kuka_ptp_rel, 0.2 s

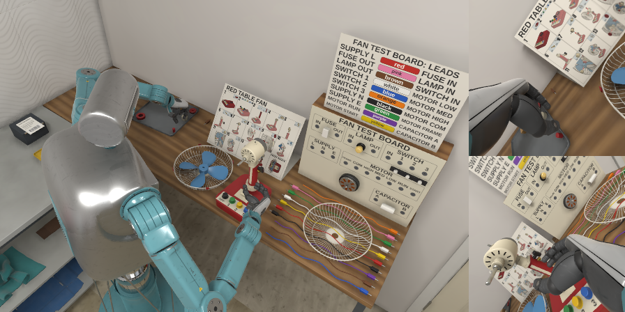R joints 9 46 -24 113 80 -17 67, 479 -146 188, 20 98 0, 93 -19 -31, 37, tips 14 21 124, 21 73 125, 4 72 126. L joints 70 76 -79 117 42 -66 62, 471 397 143, -2 12 -99, -98 -20 0, 17, tips 15 -25 124, 15 -69 126, 6 -43 74. Torso joints 349. Base. Camera -113 -853 1281, 41 57 -71, 83 -56 2

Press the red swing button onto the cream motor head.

R: GRIP(37.1)
L: PTP_REL {A1 -4.50, A2 1.58, A3 -0.85, A4 -6.41, A5 -2.18, A6 6.47, A7 6.19}
